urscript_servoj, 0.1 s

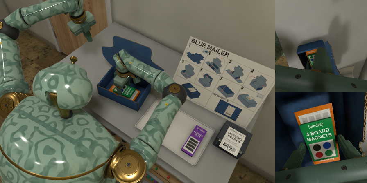R joints 115 8 -95 88 -116 103 -44, 533 21 821, 0 1 -100, -100 -2 0, 74. L joints 144 45 -98 94 150 -115 155, 570 227 1035, 18 -11 -98, 90 -38 20, 0. Torso joints 142. Base. Camera -46 -354 1701, 54 28 -80, 48 -88 2
servoj([2.0140, 0.1431, -1.6641, 1.5290, -2.0176, 1.7981, -0.7760]) # right
rq_move(82) # right
servoj([2.5122, 0.7908, -1.7034, 1.6380, 2.6198, -2.0145, 2.7020]) # left
rq_move(255) # left
set_torso([0.142])
set_base([0.000, 0.000, 0.0000])

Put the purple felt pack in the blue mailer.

servoj([2.0457, 0.1497, -1.6449, 1.5345, -2.0043, 1.8326, -0.7227]) # right
rq_move(68) # right
servoj([2.5132, 0.7918, -1.7034, 1.6399, 2.6203, -2.0146, 2.7030]) # left
set_base([0.000, 0.000, -0.0001])
